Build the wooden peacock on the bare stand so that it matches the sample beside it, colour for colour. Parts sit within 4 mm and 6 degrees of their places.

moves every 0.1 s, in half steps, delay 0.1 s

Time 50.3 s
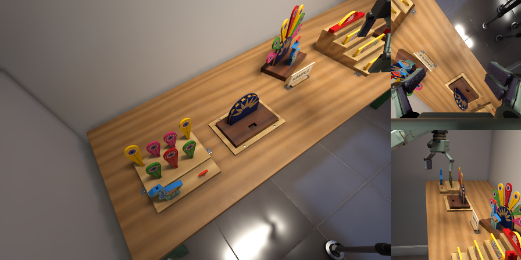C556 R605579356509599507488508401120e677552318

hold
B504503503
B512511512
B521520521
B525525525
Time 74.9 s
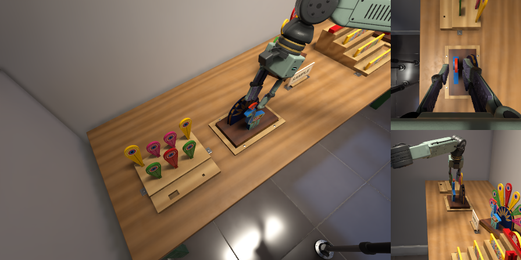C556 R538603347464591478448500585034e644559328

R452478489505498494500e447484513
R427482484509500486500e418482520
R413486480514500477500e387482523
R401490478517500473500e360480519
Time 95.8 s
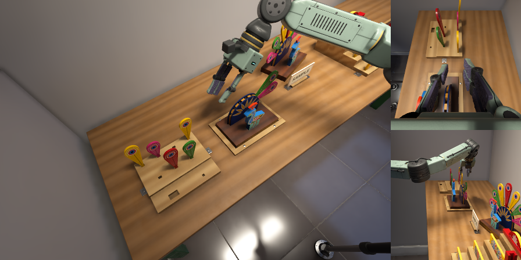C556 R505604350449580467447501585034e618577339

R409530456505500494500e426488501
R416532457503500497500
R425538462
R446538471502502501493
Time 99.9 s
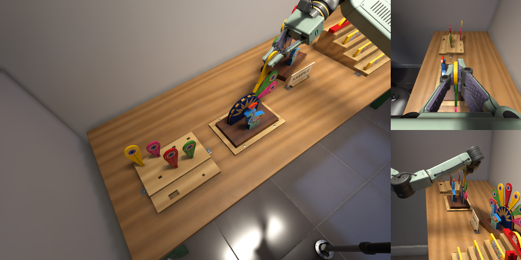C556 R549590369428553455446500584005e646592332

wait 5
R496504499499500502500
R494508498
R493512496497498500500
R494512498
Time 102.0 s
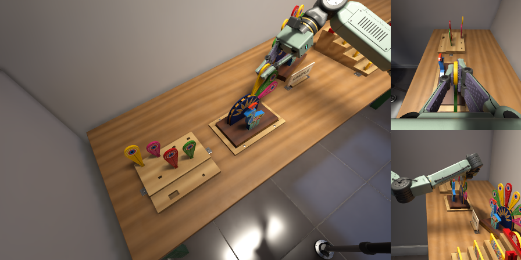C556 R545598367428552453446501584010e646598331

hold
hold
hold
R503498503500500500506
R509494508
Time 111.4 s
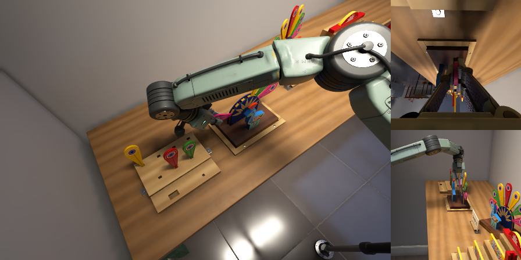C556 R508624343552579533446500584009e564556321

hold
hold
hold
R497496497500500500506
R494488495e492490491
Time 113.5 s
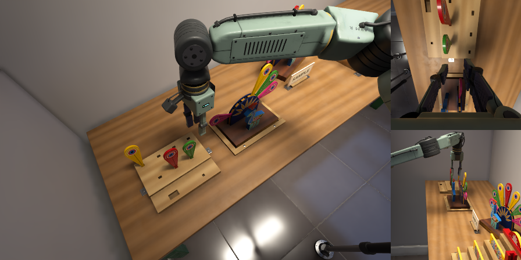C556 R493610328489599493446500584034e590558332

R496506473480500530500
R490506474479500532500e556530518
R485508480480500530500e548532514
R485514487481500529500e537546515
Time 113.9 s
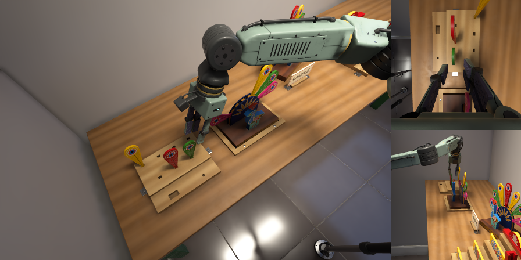C556 R491611322467592479446500584034e601565336

R483522489484500523500e530556514
R483526489487500518500e515548510
R482528490493500512493
R483530489
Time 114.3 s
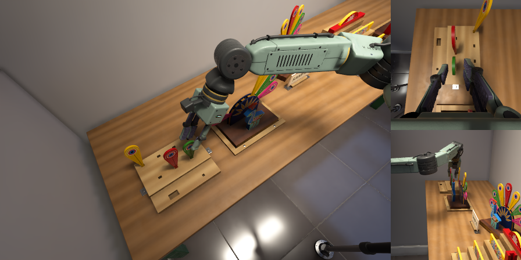C556 R487617320454584471446500584034e605575339

R486526491499500502500
R491516495
R496506499
R498502499
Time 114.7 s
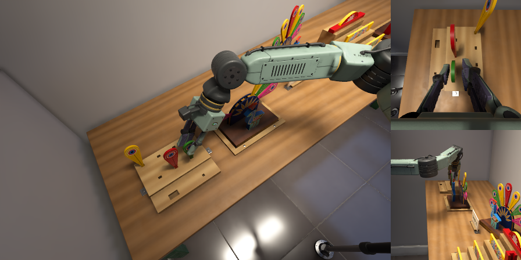C556 R485620319454584470446500584027e604578339

hold
hold
R498504499500500500473
R497508497
hold
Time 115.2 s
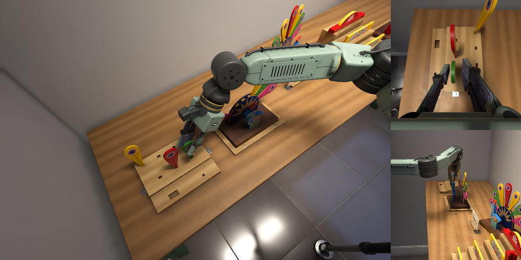C556 R485621318454584470446500584026e603578339

hold
R500500500
hold
R500492500
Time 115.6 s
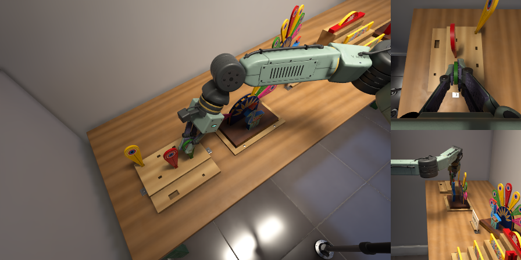C556 R485622318454584470446500584005e603578339

R500482500
R500464500
R500448500501502498500
R502440501505500491500e482448490
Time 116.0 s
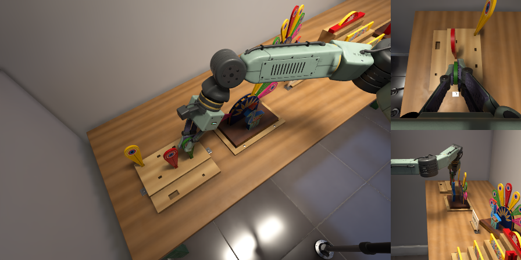C556 R485616318454584471447500585005e603575338

R502436504510500485500
R504438508514500477500
R505446512517500473500
R509450520519500471500
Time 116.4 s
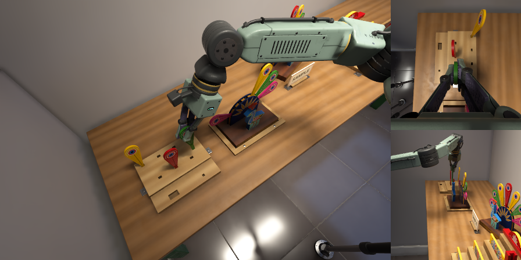C556 R485602320465591478447500585005e594560334

R517454527519500471500
R527464536519500471500
R534478541519500471500e470480483
R538492545520500470500
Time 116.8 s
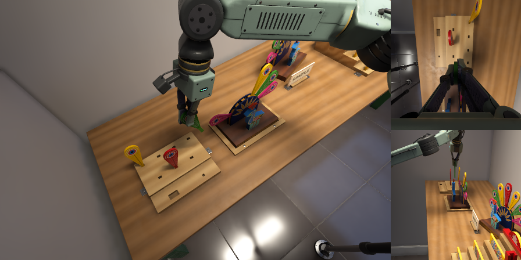C556 R490593326486599491447500585005e586551329

R542504543520500470500
R545516540520500470500
R540524536519500471500
R531534531515500476500
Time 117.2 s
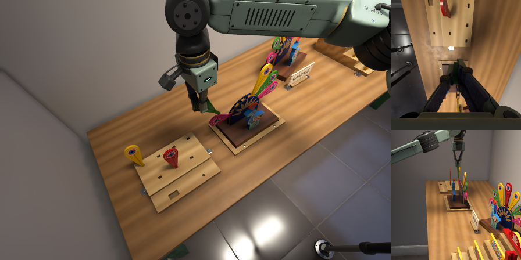C556 R499595335509599505447500585005e583549327

R525538526511500481500
R519536518507500488500
R513528513505500494500
R506518508
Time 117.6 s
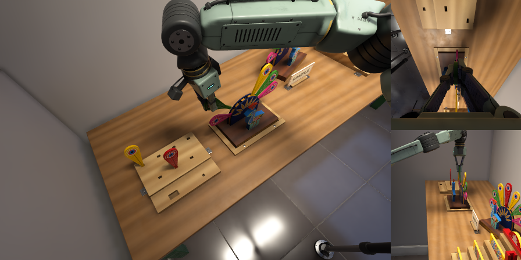C556 R504602340521597513447500585005e582551327

R503510503
hold
hold
R500500500
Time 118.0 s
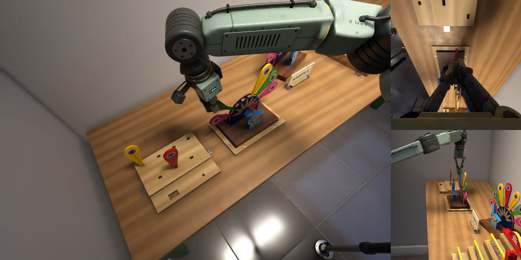C556 R505604341521597513447500585005e582552328

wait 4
R503502503e500494497
R505504507500500497500
R508506506
R509510508
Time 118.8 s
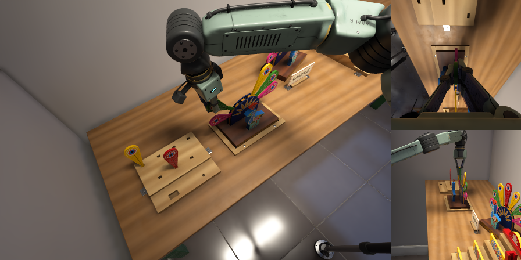C556 R506605342522597513447501585005e582551327

R512512507
R514514509
R514514509
R515516510
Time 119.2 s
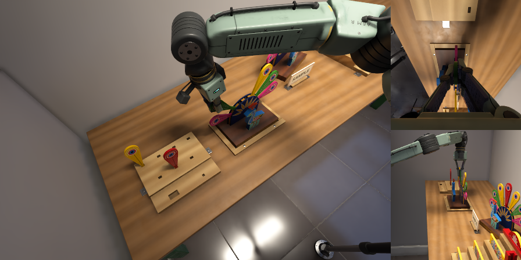C556 R509608344522597513447501585005e585553329

R514514509
R511510506
R505504504
R502502501
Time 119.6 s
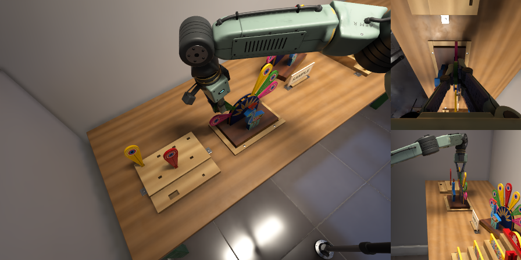C556 R511610345522597513447501585005e588554330

hold
hold
hold
R500500500500500500510
hold
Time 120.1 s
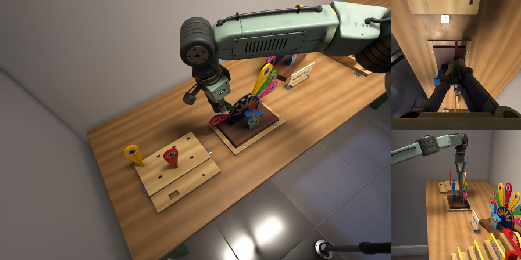C556 R511610345523597513447501585005e588554330

hold
hold
R498494499500500500506
R497486497
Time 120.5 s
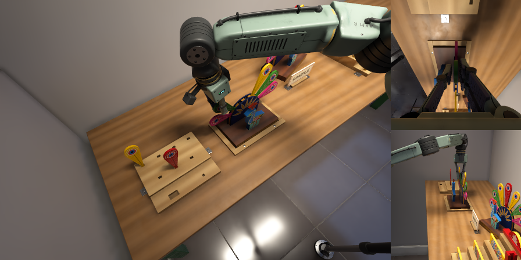C556 R511610345523597513447501585016e588554330

R493470496
R489452494e489476485
R481444489499500502512e483474483
R469448484499500504500e474482484
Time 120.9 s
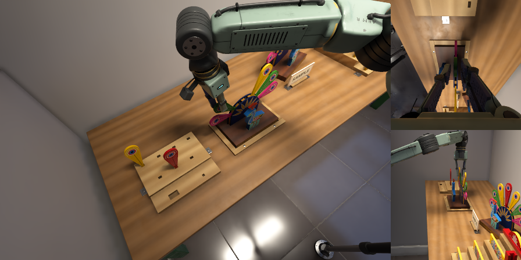C556 R509602344522597513447501585023e585549327

R455460479495500509500e467492486
R436472470489500517500e465504489
R425486469485500524500e468514494
R419500466481500529500e474522500
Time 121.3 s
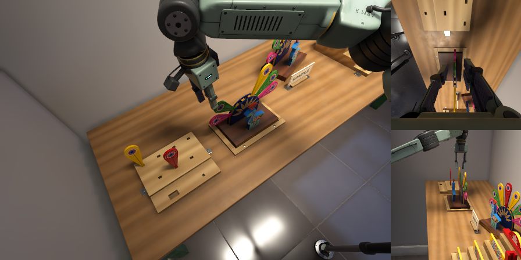C556 R497594339513599507447501585034e577550325

R419512466482500532500e481528505
R414516465480500533500e486534507
R417520465479500535500
R420524465479500535500
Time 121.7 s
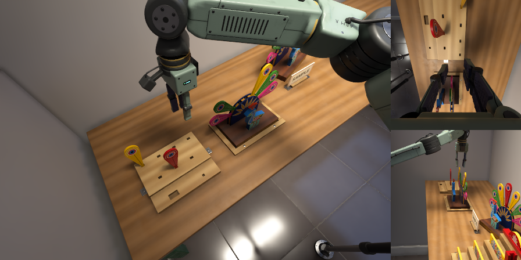C556 R482596332493600495447501585034e574555325

R422528466480500533500
R421530463480500533500
R424532463480500533500e498552512
R427536463480500533500e497554510
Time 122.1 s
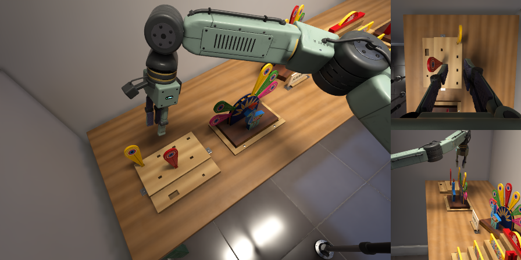C556 R462602323466591478446501584034e570568328

R434544464483500527500
R442552467489500519500
R453550472494500513493
R468542479
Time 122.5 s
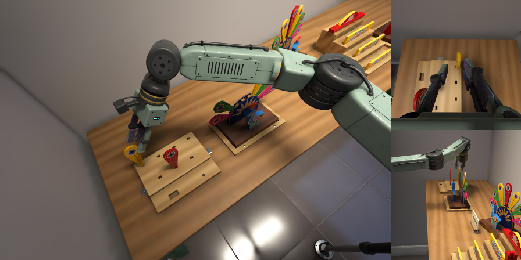C556 R448612316451581468446500584034e566579328

R482530487
R489518494499502502500
R494508498
R498502499500500500500
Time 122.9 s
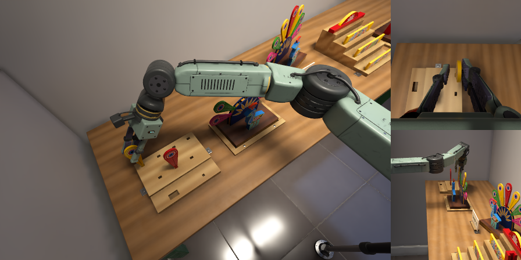C556 R444618313449580468447500585027e564582327

hold
hold
R498500499500500500473
R497502500
R497502500
